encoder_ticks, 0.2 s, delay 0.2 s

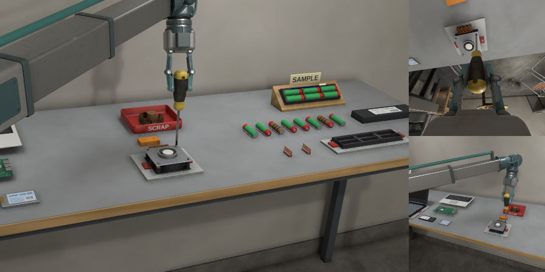R joints -42 95 236 236 -12 -109 138, 724 555 1001, -5 -31 -95, 99 -15 -1, 33. Torso joints 648. Camera 193 -714 1501, 39 82 -42, 91 -40 7
1566,3127,236,236,1912,804,3622,33,648

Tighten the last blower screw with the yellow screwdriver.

1563,3137,234,234,1902,809,3576,0,648
